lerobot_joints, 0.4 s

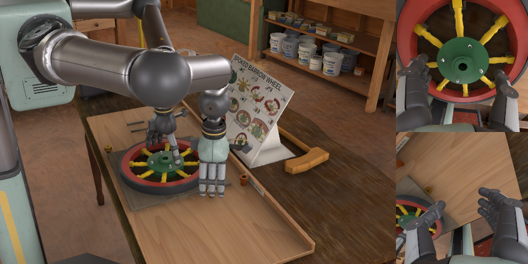R joints 112 69 -127 123 -73 -2 -100, 407 -364 927, 0 0 -100, -49 -87 0, 64, tips 0 -42 145, 23 40 146, 0 40 146, -23 40 147. L joints 89 0 -112 102 -70 -6 -66, 381 -47 848, 0 2 -100, 22 -98 -2, 126, tips 0 75 145, 23 -72 147, 0 -73 147, -23 -72 147. Torso joints 772. Base. Camera 20 -1168 1587, 34 80 -49, 92 -40 0
{"right_j1.pos": 112.2, "right_j2.pos": 69.4, "right_j3.pos": -126.6, "right_j4.pos": 122.6, "right_j5.pos": -72.5, "right_j6.pos": -2.2, "right_j7.pos": -100.2, "right_grip.pos": 51, "right_thumb_x.pos": 0.0, "right_thumb_y.pos": -42.2, "right_thumb_z.pos": 144.8, "right_index_x.pos": 23.0, "right_index_y.pos": 39.5, "right_index_z.pos": 146.4, "right_middle_x.pos": 0.0, "right_middle_y.pos": 39.7, "right_middle_z.pos": 146.2, "right_ring_x.pos": -23.0, "right_ring_y.pos": 39.9, "right_ring_z.pos": 147.0, "left_j1.pos": 88.5, "left_j2.pos": -0.1, "left_j3.pos": -112.4, "left_j4.pos": 102.1, "left_j5.pos": -69.6, "left_j6.pos": -5.8, "left_j7.pos": -66.1, "left_grip.pos": 100, "left_thumb_x.pos": 0.0, "left_thumb_y.pos": 75.1, "left_thumb_z.pos": 144.7, "left_index_x.pos": 23.0, "left_index_y.pos": -71.7, "left_index_z.pos": 147.1, "left_middle_x.pos": 0.0, "left_middle_y.pos": -73.2, "left_middle_z.pos": 147.0, "left_ring_x.pos": -23.0, "left_ring_y.pos": -72.2, "left_ring_z.pos": 146.9, "t1.pos": 771.7, "forward.pos": 0.0, "left.pos": 0.0, "turn_left.pos": 0.0}

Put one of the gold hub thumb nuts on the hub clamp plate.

{"right_j1.pos": 112.2, "right_j2.pos": 69.3, "right_j3.pos": -126.6, "right_j4.pos": 122.6, "right_j5.pos": -72.5, "right_j6.pos": -2.2, "right_j7.pos": -100.2, "right_grip.pos": 51, "right_thumb_x.pos": 0.0, "right_thumb_y.pos": -42.8, "right_thumb_z.pos": 144.7, "right_index_x.pos": 23.0, "right_index_y.pos": 39.2, "right_index_z.pos": 146.4, "right_middle_x.pos": 0.0, "right_middle_y.pos": 39.3, "right_middle_z.pos": 146.1, "right_ring_x.pos": -23.0, "right_ring_y.pos": 39.8, "right_ring_z.pos": 147.1, "left_j1.pos": 90.2, "left_j2.pos": 0.4, "left_j3.pos": -110.7, "left_j4.pos": 103.7, "left_j5.pos": -71.0, "left_j6.pos": -4.2, "left_j7.pos": -65.0, "left_grip.pos": 100, "left_thumb_x.pos": 0.0, "left_thumb_y.pos": 76.3, "left_thumb_z.pos": 144.4, "left_index_x.pos": 23.0, "left_index_y.pos": -73.7, "left_index_z.pos": 147.1, "left_middle_x.pos": 0.0, "left_middle_y.pos": -73.5, "left_middle_z.pos": 147.2, "left_ring_x.pos": -23.0, "left_ring_y.pos": -72.9, "left_ring_z.pos": 147.1, "t1.pos": 771.7, "forward.pos": 0.0, "left.pos": 0.0, "turn_left.pos": 0.0}
